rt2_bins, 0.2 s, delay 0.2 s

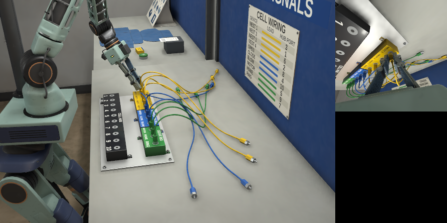R 330 288 80, 49 -19 -85, 38 92 2, 15. Base. Camera 414 -1180 687, 2 89 -45, 100 -4 -3

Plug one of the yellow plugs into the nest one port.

0 128 128 129 128 128 128 255 128 128 128
